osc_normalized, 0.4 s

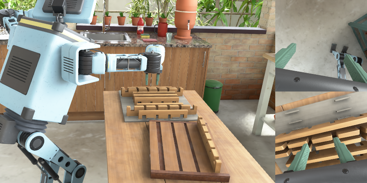R 609 -250 94, -1 0 -100, 73 -68 0, 56. L 409 437 241, 0 0 -100, 0 -100 0, 110. Base. Camera -777 -1239 706, 73 58 -37, 64 -77 5

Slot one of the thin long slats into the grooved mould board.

[0.005, 0.001, -0.037, 0.000, 0.000, 0.000, -0.02, 0.000, 0.000, 0.000, 0.000, 0.000, 0.000, -1.00, 0.000, 0.000, 0.000]
